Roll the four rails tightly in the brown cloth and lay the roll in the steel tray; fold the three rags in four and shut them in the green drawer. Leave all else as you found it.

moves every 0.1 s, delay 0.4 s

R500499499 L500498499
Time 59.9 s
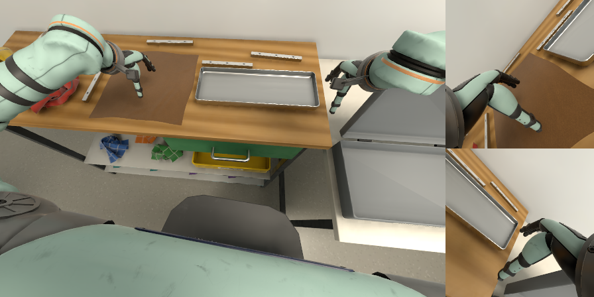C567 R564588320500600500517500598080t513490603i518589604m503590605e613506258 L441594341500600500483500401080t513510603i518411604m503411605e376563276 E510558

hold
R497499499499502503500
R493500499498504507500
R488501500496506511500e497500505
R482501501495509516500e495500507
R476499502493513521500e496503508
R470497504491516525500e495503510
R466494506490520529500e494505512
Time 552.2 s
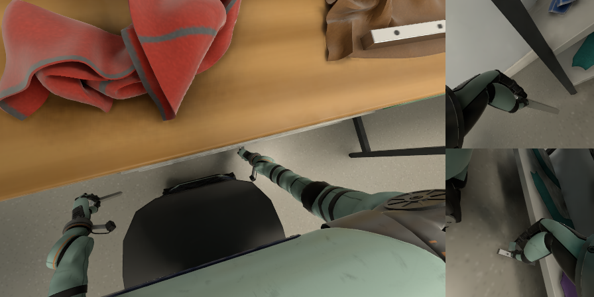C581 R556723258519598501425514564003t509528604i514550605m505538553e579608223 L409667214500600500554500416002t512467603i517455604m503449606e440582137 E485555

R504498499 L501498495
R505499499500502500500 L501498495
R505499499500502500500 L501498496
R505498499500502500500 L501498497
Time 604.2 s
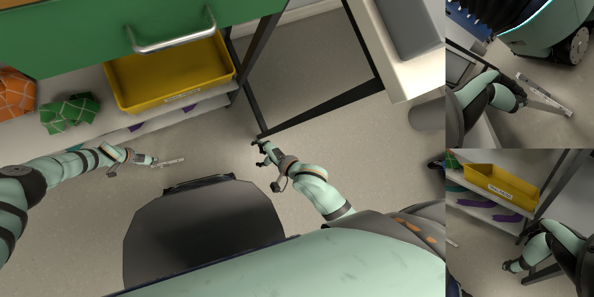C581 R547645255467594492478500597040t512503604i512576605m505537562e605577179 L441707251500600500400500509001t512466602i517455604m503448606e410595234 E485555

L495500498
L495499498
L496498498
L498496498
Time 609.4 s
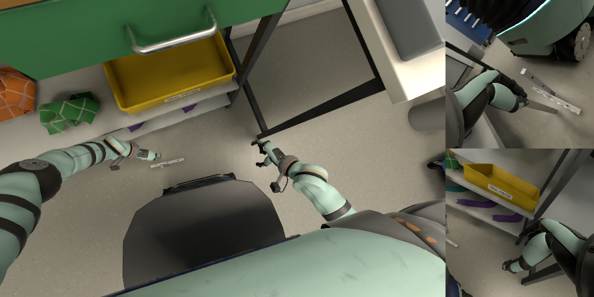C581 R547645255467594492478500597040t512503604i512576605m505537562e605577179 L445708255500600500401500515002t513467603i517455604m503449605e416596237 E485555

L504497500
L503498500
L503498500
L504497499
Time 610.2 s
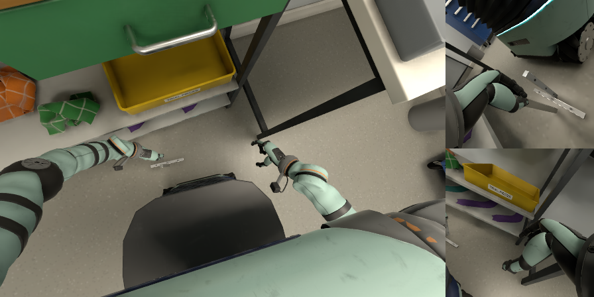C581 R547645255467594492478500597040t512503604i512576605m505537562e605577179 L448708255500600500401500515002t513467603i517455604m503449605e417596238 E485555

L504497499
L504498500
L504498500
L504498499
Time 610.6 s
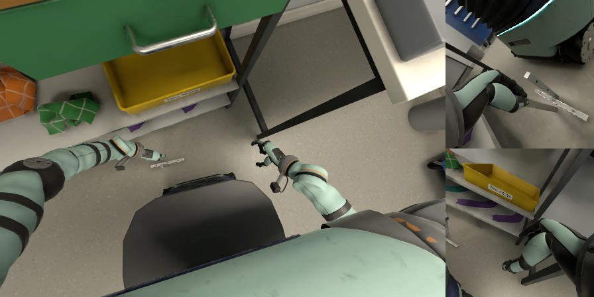C581 R547645255467594492478500597040t512503604i512576605m505537562e605577179 L450708255500600500401500515002t513467603i517455604m503449605e417596238 E485555

L503497499
L502497499
L501498500
L502498500
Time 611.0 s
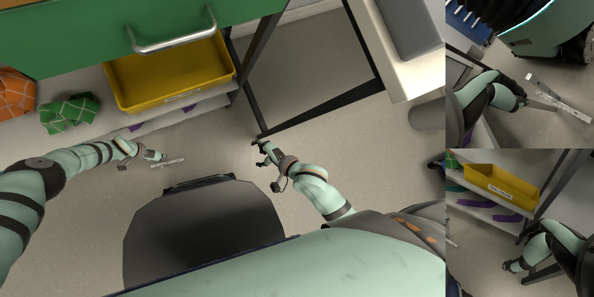C581 R547645255467594492478500597040t512503604i512576605m505537562e605577179 L451708255500600500401500515002t513467603i517455604m503449605e418596238 E485555

hold
L501497500
L501498500
L501498500
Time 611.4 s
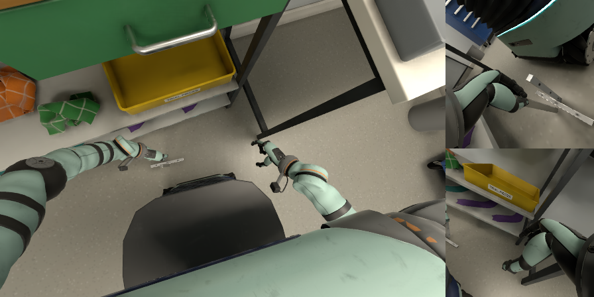C581 R547645255467594492478500597040t512503604i512576605m505537562e605577179 L452708254500600500401500515002t513467603i517455604m503449605e418596238 E485555

hold
hold
hold
hold
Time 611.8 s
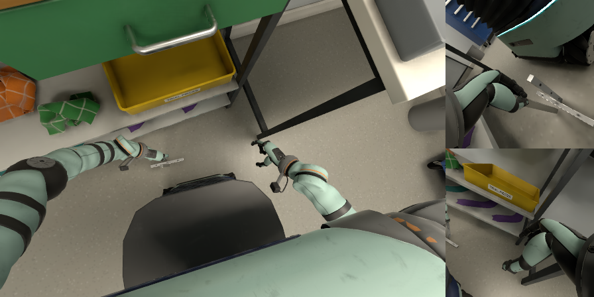C581 R547645255467594492478500597040t512503604i512576605m505537562e605577179 L453708255500600500401500515002t513467603i517455604m503449605e419596238 E485555

hold
hold
Lt496491497
hold
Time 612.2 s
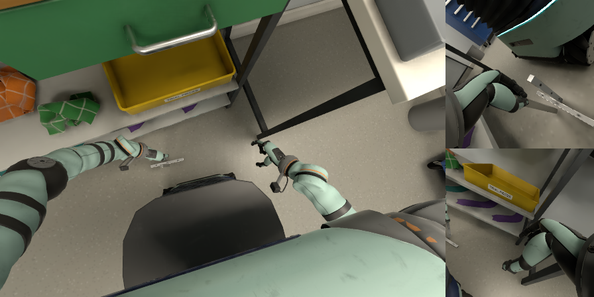C581 R547645255467594492478500597040t512503604i512576605m505537562e605577179 L453708255500600500401500515002t513467603i517455604m503449605e419596238 E485555

hold
L501498499t498492497i500504499m501508497
hold
L500499500
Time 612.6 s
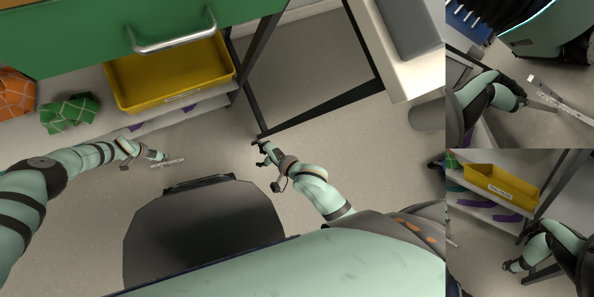C581 R547645255467594492478500597040t512503604i512576605m505537562e605577179 L453708255500600500401500515002t512467604i517455604m503449605e419596238 E485555

L500499500t498490496i500501499m501510495
hold
L500499499
hold
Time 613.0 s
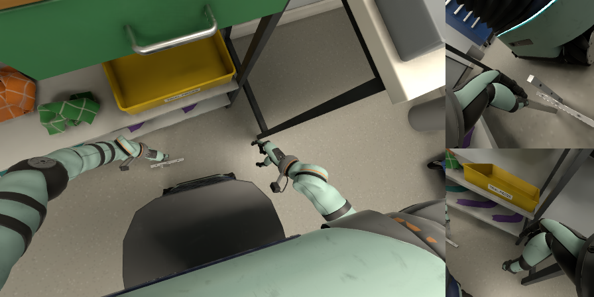C581 R547645255467594492478500597040t512503604i512576605m505537562e605577179 L453709255500600500401500515001t512467604i517457604m503449606e419597238 E485555

L500499500
hold
hold
hold
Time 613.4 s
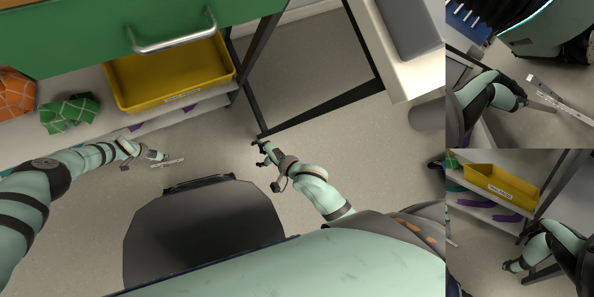C581 R547645255467594492478500597040t512503604i512576605m505537562e605577179 L453709254500600500401500515001t512467604i517457603m503449605e420597238 E485555

L500497498
L499497497
L499498497
L500498497
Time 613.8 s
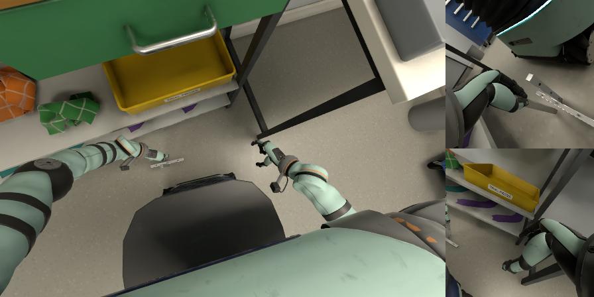C581 R547645255467594492478500597040t512503604i512576605m505537562e605577179 L453709255500600500401500515001t512467604i517457603m503449605e421597238 E485555

L500498497
L499498496
L499497496t499490496
L499498497
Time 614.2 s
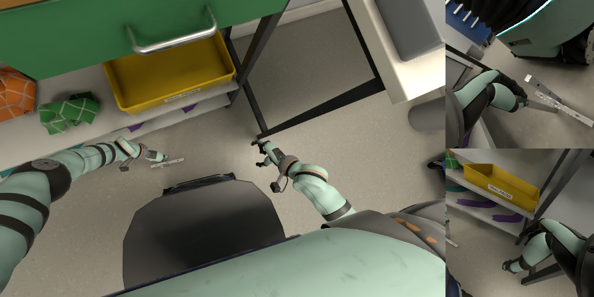C581 R547645255467594492478500597040t512503604i512576605m505537562e605577179 L452709254500600500401500515001t512467604i517457603m503449605e420597237 E485555

L499498498
L499498497
L498498497i500500501m501510496
L498498497
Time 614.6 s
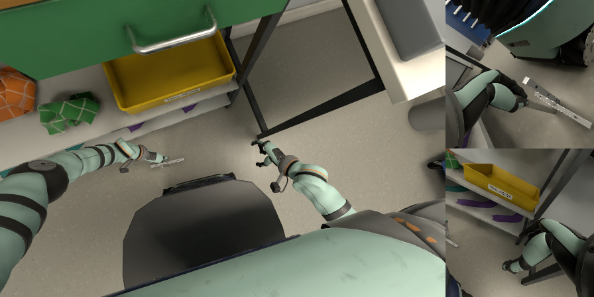C581 R547645255467594492478500597040t512503604i512576605m505537562e605577179 L452709252500600500401500515001t512467604i517457603m503449605e419597237 E485555

hold
hold
hold
L500497500
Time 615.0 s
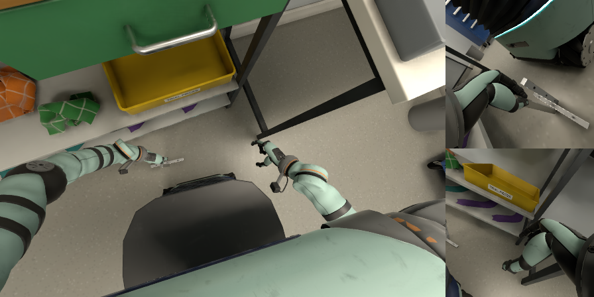C581 R547645255467594492478500597040t512503604i512576605m505537562e605577179 L451709251500600500401500515001t512467604i517457604m503449606e418597236 E485555

L500496501
L501497501
L501497501
L502497501
hold
L501498501
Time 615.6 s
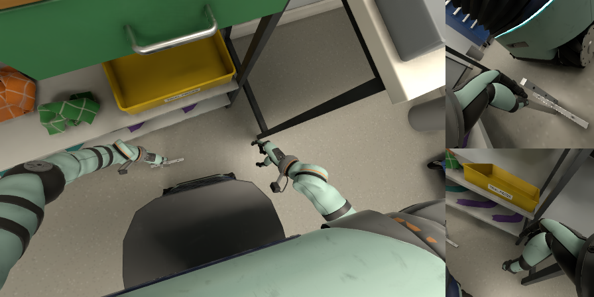C581 R547645255467594492478500597040t512503604i512576605m505537562e605577179 L451709251500600500401500515001t512467604i517457604m503449606e417597236 E485555

L501498501
Lt500490496
L501498501
hold
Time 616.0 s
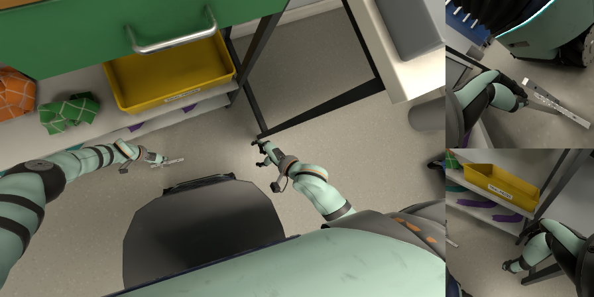C581 R547645255467594492478500597040t512503604i512576605m505537562e605577179 L452709252500600500401500515001t512467604i517457604m503449606e418597237 E485555

L501497501
hold
L501498500
L501498500
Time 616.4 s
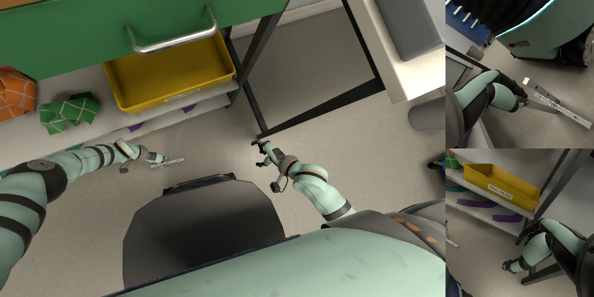C581 R547645255467594492478500597040t512503604i512576605m505537562e605577179 L452709252500600500401500515001t513467604i517457604m503449606e418597237 E485555

hold
hold
hold
hold
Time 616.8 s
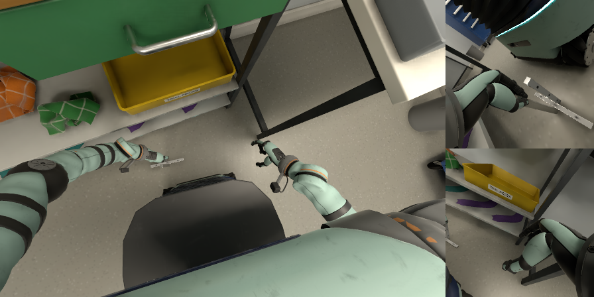C581 R547645255467594492478500597040t512503604i512576605m505537562e605577179 L453709253500600500401500515001t513467604i517457604m503449606e419597237 E485555

hold
hold
L500498500
L500499500
L500499499
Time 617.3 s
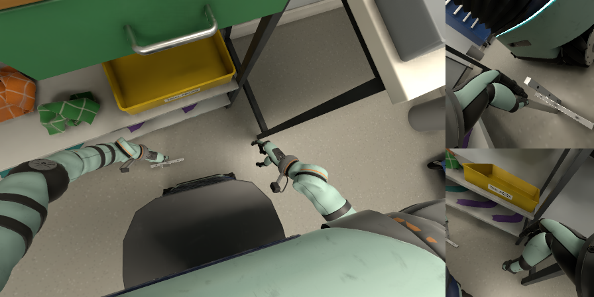C581 R547645255467594492478500597040t512503604i512576605m505537562e605577179 L453709253500600500401500515001t513467604i517457604m503449606e419597237 E485555

L500499499
hold
L500500500
hold
hold
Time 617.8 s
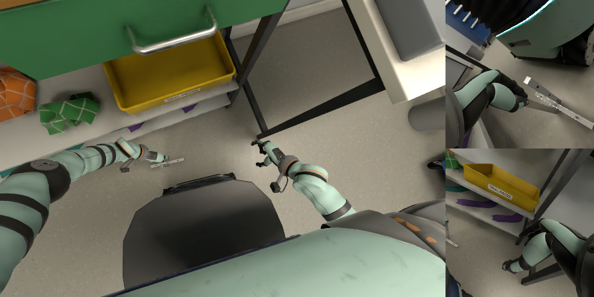C581 R547645255467594492478500597040t512503604i512576605m505537562e605577179 L453709253500600500401500515001t513467604i517457604m503449606e419597237 E485555

hold
hold
L499498499500501500500
L499497499500502500500
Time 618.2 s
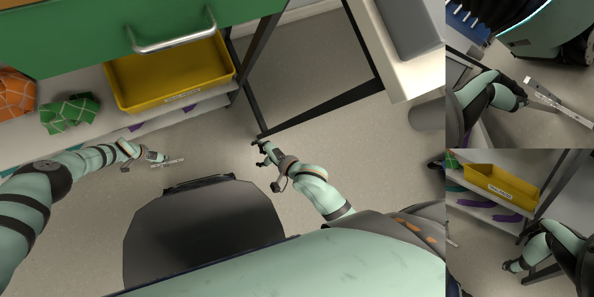C581 R547645255467594492478500597040t512503604i512576605m505537562e605577179 L453710253500600500401500515001t513466603i517457604m503449606e420598237 E485555

L499496500500502500500
L499495500500502500500
L499494500500503500500
hold
L500496500500501500500
L501497501
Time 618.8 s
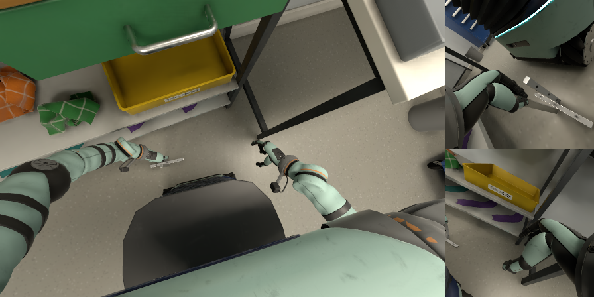C581 R547645255467594492478500597040t512503604i512576605m505537562e605577179 L452709253500600500402500517001t513467603i517457604m503449606e419597237 E485555

L501497501
L501497501
hold
L501498500
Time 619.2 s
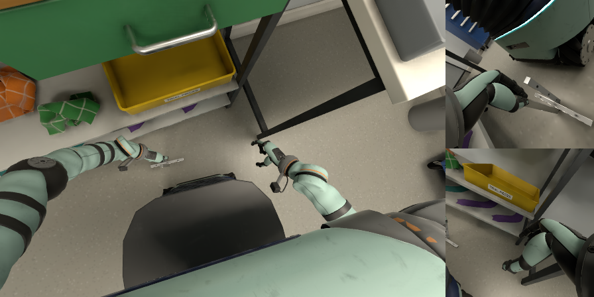C581 R547645255467594492478500597040t512503604i512576605m505537562e605577179 L452708253500600500402500520001t513467603i517456604m503449606e419596238 E485555

L502498501
hold
hold
hold
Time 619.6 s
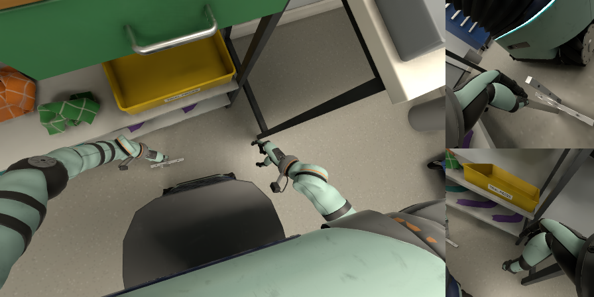C581 R547645255467594492478500597040t512503604i512576605m505537562e605577179 L453708254500600500402500520001t513467603i517456604m503449606e419596239 E485555

hold
Lt498491497i500501499
hold
hold
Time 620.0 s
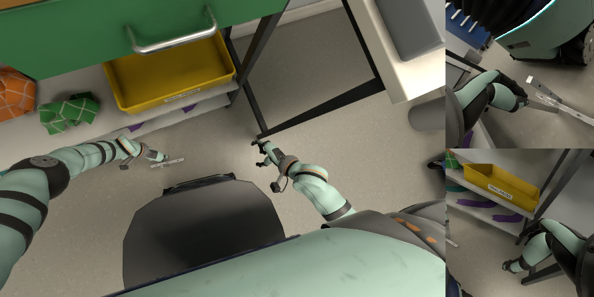C581 R547645255467594492478500597040t512503604i512576605m505537562e605577179 L453708254500600500402500520001t513467603i517456604m503449606e419596239 E485555

hold
hold
hold
hold
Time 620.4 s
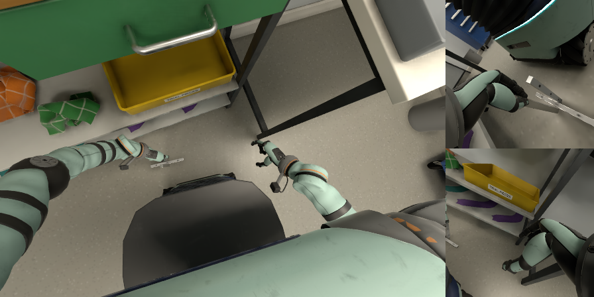C581 R547645255467594492478500597040t512503604i512576605m505537562e605577179 L453708254500600500402500520001t513467604i517457604m503449606e420596239 E485555

L500499500
hold
L500500500
L500500500
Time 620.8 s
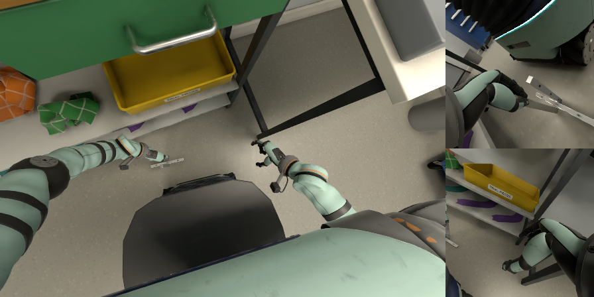C581 R547645255467594492478500597040t512503604i512576605m505537562e605577179 L453708254500600500402500520001t513467604i517457604m503449606e420596239 E485555

L500499499
L500499499
L500500499
hold
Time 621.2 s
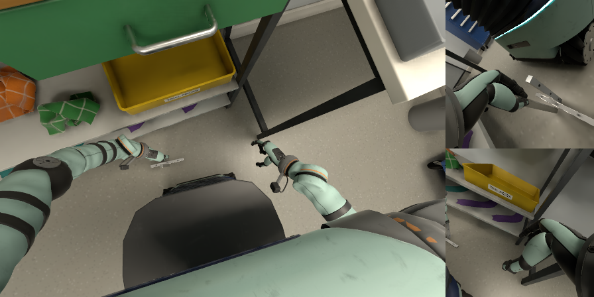C581 R547645255467594492478500597040t512503604i512576605m505537562e605577179 L453709254500600500402500520001t513467604i517457604m503449606e421597238 E485555

L500500500
hold
L500499499
hold
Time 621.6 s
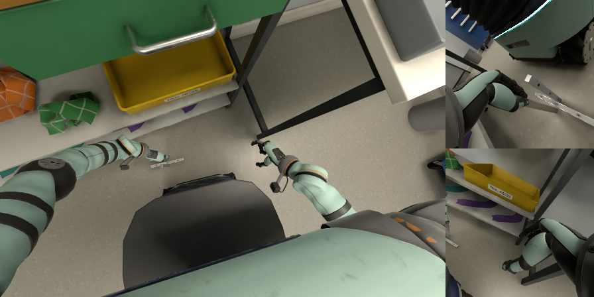C581 R547645255467594492478500597040t512503604i512576605m505537562e605577179 L453710254500600500402500520001t513467604i517457604m503449606e422598238 E485555

hold
L499499498
L498499497
L498499496
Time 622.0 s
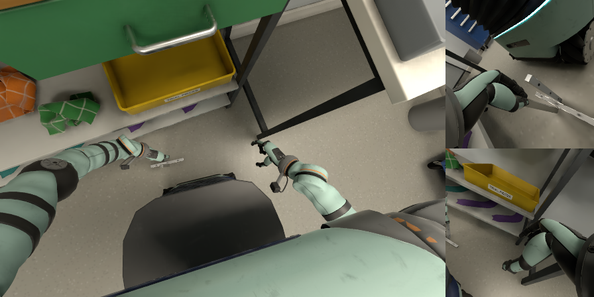C581 R547645255467594492478500597040t512503604i512576605m505537562e605577179 L453710254500600500402500520001t513467604i517457604m503449606e422598238 E485555

L499499496
L499499496
L498499497
L498499497
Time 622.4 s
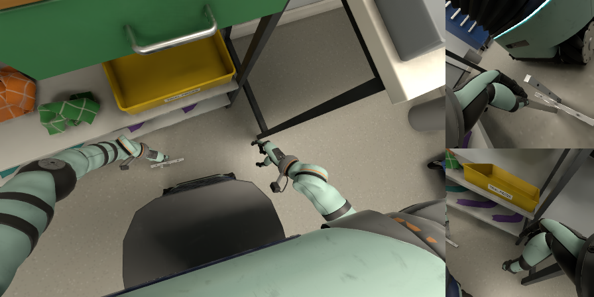C581 R547645255467594492478500597040t512503604i512576605m505537562e605577179 L453710254500600500402500520001t513467604i517457604m503449606e422598238 E485555

L498499496
L498499496
L498499497
L498499497
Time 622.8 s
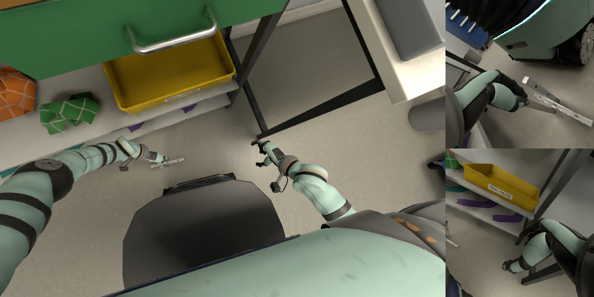C581 R547645255467594492478500597040t512503604i512576605m505537562e605577179 L452710252500600500402500521001t513467604i517457604m503449606e420598237 E485555

L499499497
hold
L499499499
hold
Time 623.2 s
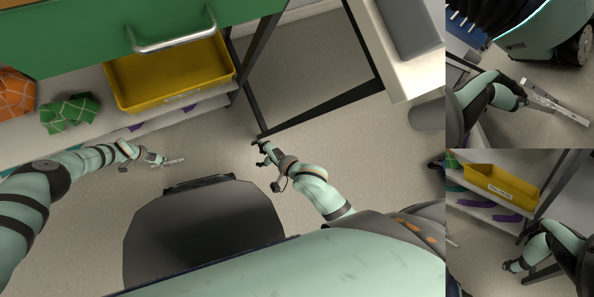C581 R547645255467594492478500597040t512503604i512576605m505537562e605577179 L451710251500600500402500520001t513467604i517457604m503450605e419597237 E485555

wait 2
Lt498493497m501507497
Lt499497499m500502499
Lt500501500i500499500m500499500
Lt500501500i500498500m500499500
Li500499500
Lt500501500i500499500
Lt500502500i500498500m500498500
hold
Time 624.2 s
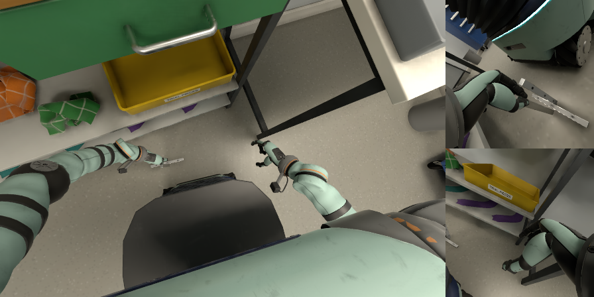C581 R547645255467594492478500597040t512503604i512576605m505537562e605577179 L451710251500600500402500520003t513468604i517456604m503448606e419597237 E485555

Lt500502500i500497501m500497500
Lt500502500i500498500
Lt500502500i500497500m500498500
Lt500504500i500495501
Li500494501
Lm500501499
Lt500503501i500496501m500500499
